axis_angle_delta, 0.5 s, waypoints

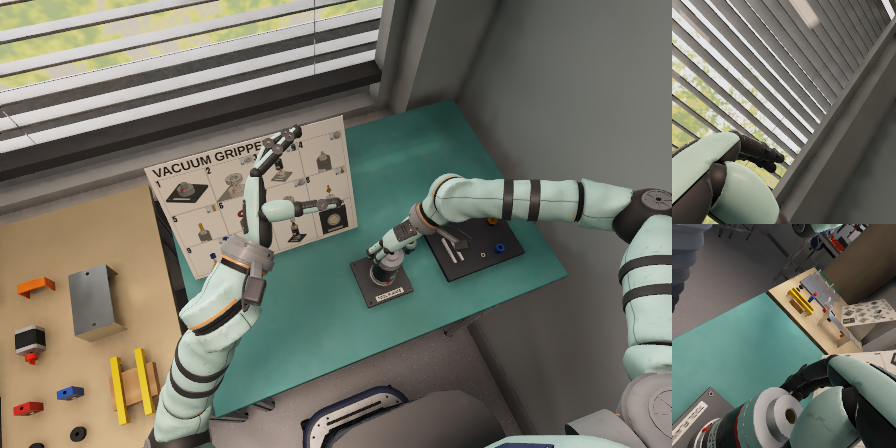R 433 -125 149, -1 -2 -100, 6 100 -2, 61, tips 13 2 104, 18 76 106, 3 76 105. L 447 44 540, 15 -98 12, -93 -18 -31, 81, tips 13 10 103, 18 -89 104, 3 -89 105. Base. Camera 182 134 953, 40 -19 -90, -35 -93 4

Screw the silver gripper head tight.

right position: 0.0 0.1 0.1; rotation: 0.01 0.01 1.00 59.0; gripper: 6.0; thumb: -0.1 0.1 0.0; index: 0.0 0.0 0.0; middle: 0.0 0.0 0.0
left position: 0.0 -0.1 0.0; rotation: -0.33 -0.49 0.81 0.1
base: 0.0 0.0 0.0
